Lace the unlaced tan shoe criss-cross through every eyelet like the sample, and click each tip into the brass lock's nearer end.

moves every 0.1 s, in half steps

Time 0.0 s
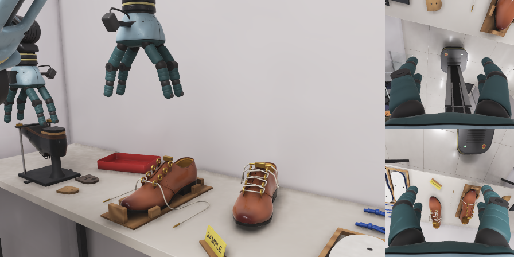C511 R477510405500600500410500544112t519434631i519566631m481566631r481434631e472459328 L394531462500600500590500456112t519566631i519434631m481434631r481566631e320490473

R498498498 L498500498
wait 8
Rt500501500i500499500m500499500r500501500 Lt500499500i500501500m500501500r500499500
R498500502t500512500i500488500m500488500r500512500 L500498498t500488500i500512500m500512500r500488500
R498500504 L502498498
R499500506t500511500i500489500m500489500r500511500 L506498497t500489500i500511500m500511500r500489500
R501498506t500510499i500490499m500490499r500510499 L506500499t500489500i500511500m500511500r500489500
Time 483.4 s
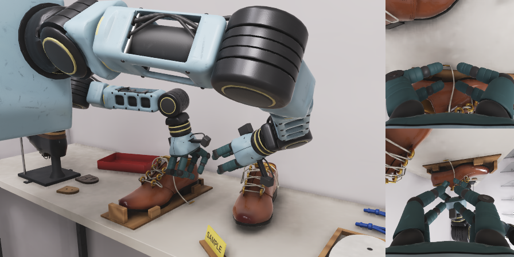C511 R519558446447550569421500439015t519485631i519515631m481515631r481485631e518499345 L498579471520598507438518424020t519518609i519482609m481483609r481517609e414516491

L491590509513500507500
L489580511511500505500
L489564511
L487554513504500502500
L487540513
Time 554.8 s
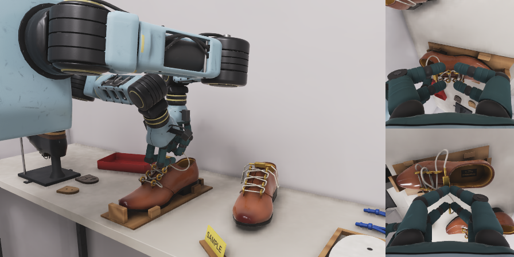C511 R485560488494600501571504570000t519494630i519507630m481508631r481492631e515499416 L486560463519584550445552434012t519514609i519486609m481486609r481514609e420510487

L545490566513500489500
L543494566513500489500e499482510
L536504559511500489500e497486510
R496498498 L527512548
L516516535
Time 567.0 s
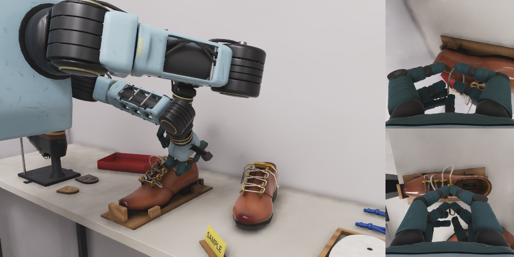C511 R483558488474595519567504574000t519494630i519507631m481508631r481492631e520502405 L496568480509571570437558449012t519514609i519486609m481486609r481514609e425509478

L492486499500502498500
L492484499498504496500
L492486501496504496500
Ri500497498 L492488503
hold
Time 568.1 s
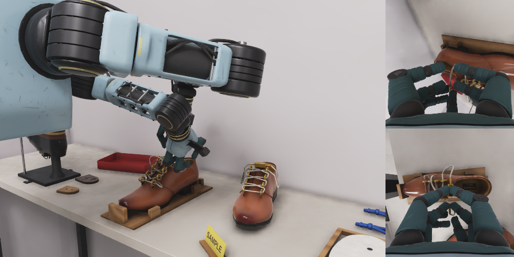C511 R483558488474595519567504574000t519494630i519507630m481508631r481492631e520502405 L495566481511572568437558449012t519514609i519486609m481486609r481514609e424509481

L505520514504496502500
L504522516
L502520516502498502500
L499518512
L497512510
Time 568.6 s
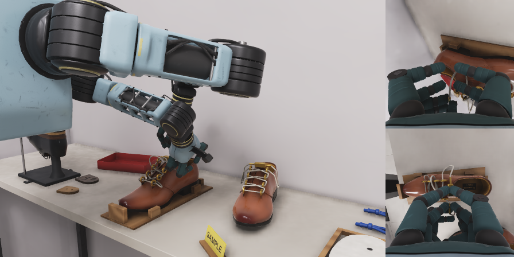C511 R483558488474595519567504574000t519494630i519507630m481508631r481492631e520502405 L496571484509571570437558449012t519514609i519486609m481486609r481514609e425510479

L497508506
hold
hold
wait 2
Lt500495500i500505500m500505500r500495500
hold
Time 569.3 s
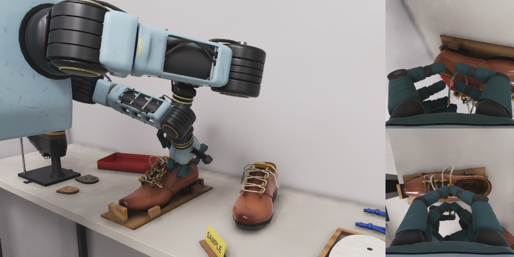C511 R483558488474595519567504574000t519494630i519507630m481508631r481492631e520502405 L496572485509571570437558449011t519514609i519486609m481486609r481514609e424511479

Lt500495500i500505500m500505500r500495500
Lt500495500i500505500m500505500r500495500
Lt500495500i500505500m500505500r500495500
Lt500495500i500505500m500505500r500495500
Lt500499499i500503498m500502499r500498499
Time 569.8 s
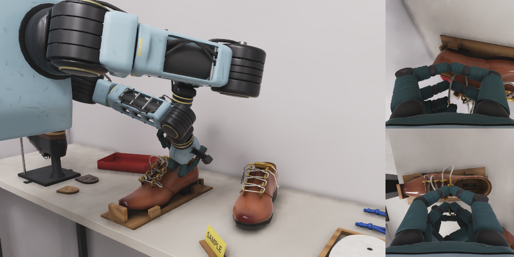C511 R483558488474595519567504574000t519494630i519507630m481508631r481492631e520502405 L496572485509571570437558449000t519506610i519493610m481493610r481507610e424511479

Lt500498498i500504497m500503498r500497498
Lt500498498i500504497
Lm500503498r500497498
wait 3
Li500503498
L498496498
L497494494t500499499
L499492490i500502498
L501490486m500502498
L501488486r500498498
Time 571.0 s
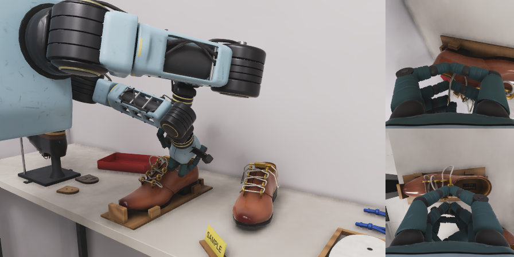C511 R483558488474595519567504574000t519494630i519507630m481508631r481492631e520502405 L496571483509571570437558449000t519506609i519493609m481494609r481506609e425511478

L499486486t500497498i500504497m500504497r500496497
L497486488t500495496i500509494m500508494r500492494
L497488490t500492494i500512491m500512491r500489491
L497488490m500511491r500489491
L497490492
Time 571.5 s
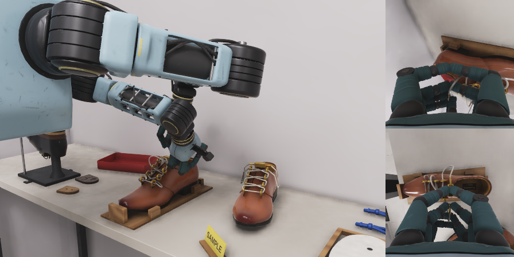C511 R483558488474595519567504574000t519494630i519507630m481508631r481492631e520502405 L496568481509571570437558449000t519505608i519495609m481495608r481505608e425510477

L495490492i500511491
L495490492
hold
hold
hold
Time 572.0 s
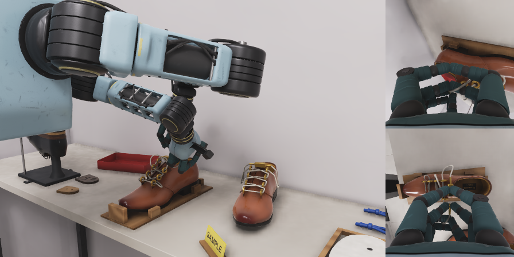C511 R483558488474595519567504574000t519494630i519507630m481508631r481492631e520502405 L496567480509571570437558449000t519505608i519495609m481495608r481505608e426509477

L498498498
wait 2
L496502502t500494496i500510493m500509493r500491493
L497506506t500500499i500502497m500502497r500498497
L497510508t500507501i500494500m500494500r500506500
L497512508t500509501i500491501m500491501r500509501
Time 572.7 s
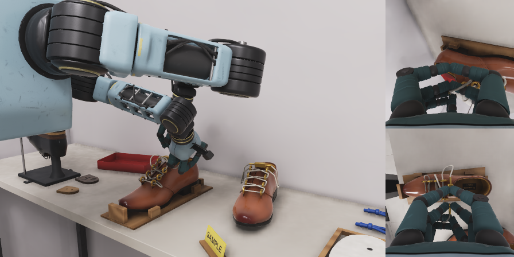C511 R483558488474595519567504574000t519494630i519507630m481508631r481492631e520502405 L496568481509571570437558449000t519507608i519493608m481494608r481507608e425510477

L495512509i500492501r500508501
Ri500496499 L495510507
hold
Lt500501500
hold
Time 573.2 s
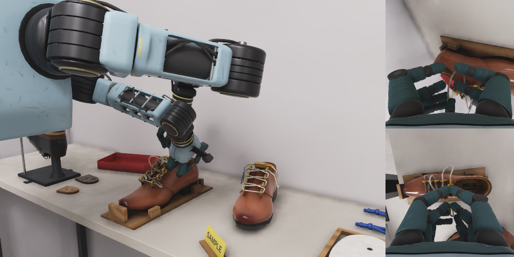C511 R483558488474595519567504574000t519494630i519507631m481508631r481492631e520502405 L496570482509571570437558449013t519515609i519486610m481486609r481515609e425511477

hold
L496496500
L494492499500502498500
L492486497
L489482495498502498500e497488514
L489480495498502498500e497488514
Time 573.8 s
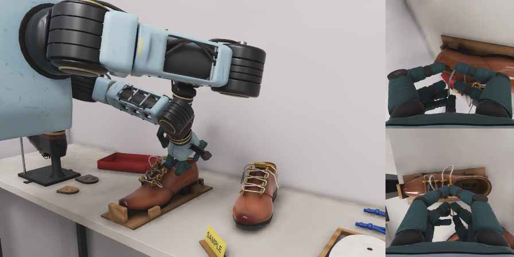C511 R483558488474595519567504574000t519494630i519507631m481508631r481492631e520502405 L495568481511572569437559449013t519515609i519486610m481486609r481515609e425510479

L489482495498502498500e497486514
L490486497
hold
L494494501
hold
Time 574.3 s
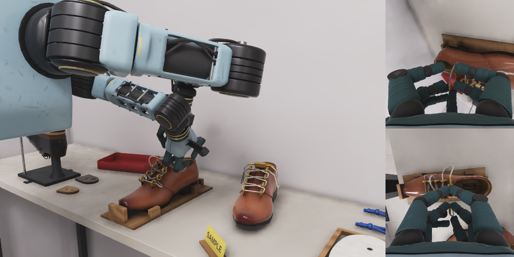C511 R483558488474595519567504574000t519494630i519507631m481508631r481492631e520502405 L494566481512572568437559449013t519515609i519486610m481486609r481515609e424508482

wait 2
Lt500495500i500506500m500505500r500495500
Ri500497498 L496498498
Lt500495500m500505500r500495500
Lt500495500i500506500m500505500r500495500
Ri500497499 Lt500495500i500506500m500505500r500495500
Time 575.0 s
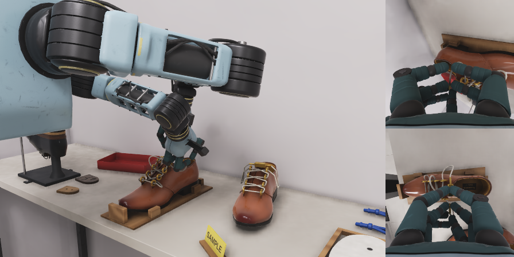C511 R483558488474595519567504574000t519494630i519507630m481508631r481492631e520502405 L494566481511572568437559449001t519509609i519491610m481491609r481509609e424508482

Lt500495500m500505500r500495500
Lt500498498i500503497m500503498r500497498
Lt500495496i500508494m500508495r500492495
Lt500492493i500512489m500512490r500488490
Li500513490m500512490r500488490
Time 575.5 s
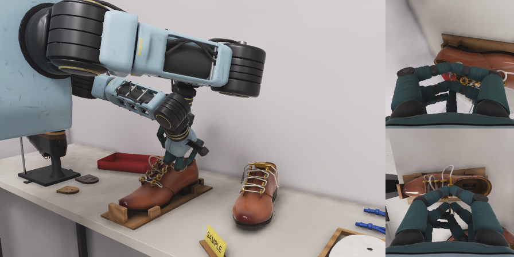C511 R483558488474595519567504574000t519494630i519507630m481508631r481492631e520502405 L494566481511572568437559449000t519506609i519495609m481494609r481506609e424508482

hold
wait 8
L498498498
L498496496
hold
Ri500496498
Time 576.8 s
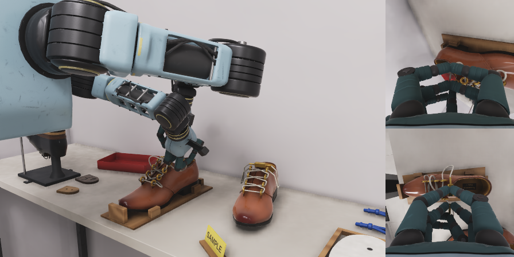C511 R483558488474595519567504574000t519494630i519507630m481508631r481492631e520502405 L494565481511572568437559449000t519505608i519495609m481495609r481506609e424508482

hold
hold
Ri500496499 L496498498
hold
L496496498
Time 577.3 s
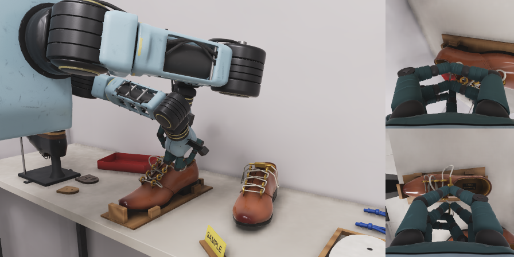C511 R483558488474595519567504574000t519494630i519507630m481508631r481492631e520502405 L494565480512572568437559449000t519505608i519495609m481495609r481506609e424508482

hold
hold
L498498498
hold
hold
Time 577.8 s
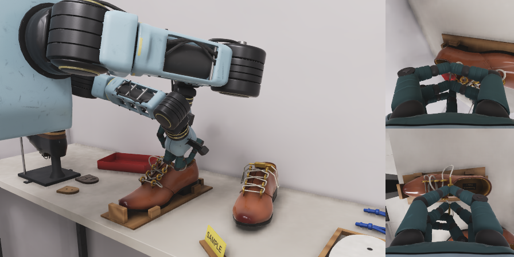C511 R483558488474595519567504574000t519494630i519507631m481508631r481492631e520502405 L494565480512572568437559449000t519505608i519495609m481495609r481506609e424508482

hold
L496498498
Ri500497498
hold
hold
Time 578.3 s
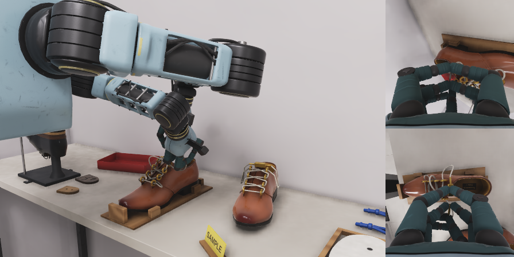C511 R483558488474595519567504574000t519494630i519507630m481508630r481492631e520502405 L494565480512572568437559449000t519505608i519495609m481495609r481506609e424508482

L498500502
Rt500499500i500499499m500498499r500502499 L498502502
Rt500495501i500504501m500502500r500498500 L498502502
R496498500t500492501i500508501m500505501r500495501
R491498507m500506500r500495500
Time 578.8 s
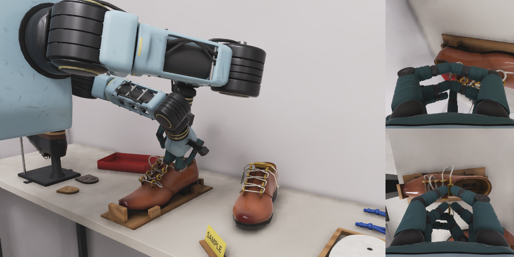C511 R483558488474595519567504574007t519488631i519511631m481511631r481489631e520502405 L494565481511572568437559449000t519505608i519495609m481495609r481506609e424508482

R481496514498500498500
R467500528495498492500m500502500
R454506539492496485500 L496500500498500500500
R448514543492496479500i500499500 L496506500494502501500
R448520543492496477500i500499500 L496512498488504503500
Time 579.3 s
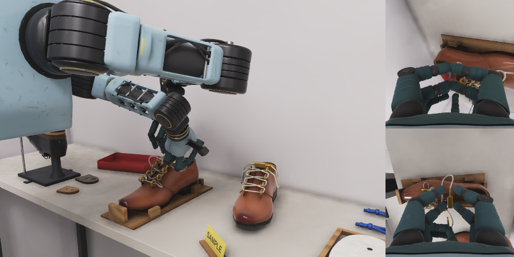C511 R476559495481597514566502575013t519485631i519514631m481514631r481486631e516502415 L494566481511573567437557448000t519505608i519495609m481495609r481506609e424508482

R463522530492498483500 L496520496480506504500
R478520516 L496526496477506506500
L498526496477508506500
L498522496479506506500
L498514496
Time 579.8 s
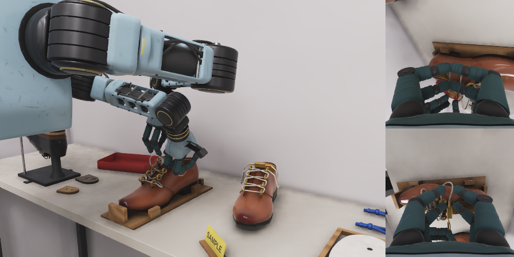C511 R473562498487598511566501575012t519485631i519514631m481514631r481486631e510502422 L494571480511583555432547443000t519505608i519495609m481495609r481506609e422510484

hold
hold
hold
hold
hold
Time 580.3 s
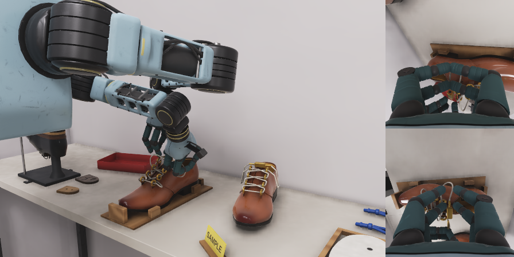C511 R473562498487598511566500575012t519485631i519514631m481514631r481486631e510502422 L494572479511584553432545443000t519505608i519495609m481495609r481506609e421510485

Rt500506500i500495500m500495500r500504500 L498496504500496498500t500489491i500516485m500516485r500484485
L501496506499492494500t500488489i500518481m500518481r500481481
Rt500506500i500495500r500504500 L501494510497490492500i500519481m500519481
Rt500506500i500495500m500495500r500504500 L499494512497488492500t500488489
Rt500505500i500495500m500495500r500504500 L497494510
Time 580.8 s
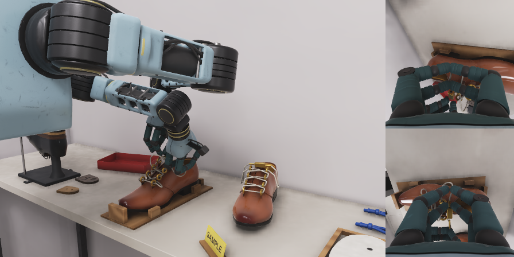C511 R473562498487598511566500575000t519493632i519508631m481508631r481491631e510502422 L494571481511584553437547438000t519505608i519496609m481495609r481505609e421511485

Rm500495500r500504500 L495496509
R498502498r500504500
R498504498t500505498i500494497m500496498r500504498
R500506498i500493497m500495498r500505498
hold
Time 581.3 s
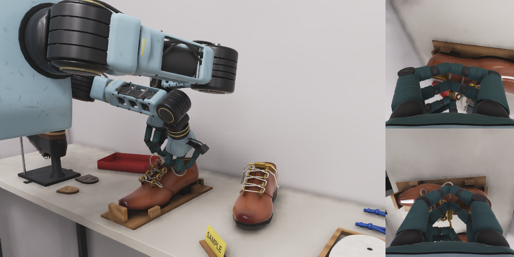C511 R473563498487598511566500576000t519495632i519507632m481506631r481493631e510502422 L494571482510584553438547438000t519505608i519496609m481495609r481505609e420511486

R500502498m500495498r500505498
hold
hold
Rt500504498
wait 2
Ri500494497 L494498499
Rt500503498 L492498499
L492498501
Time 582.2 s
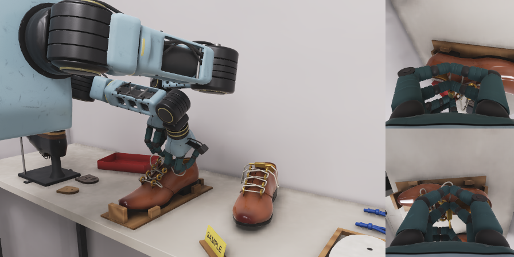C511 R473564497487598511566500575000t519495631i519507631m481506631r481493631e510502421 L493571482510584553438547438000t519505608i519496609m481495609r481505609e420511486

Rr500504498 L492498503
Ri500495498
L494498503
Rm500496498 L494498503
Rt500503499i500496498
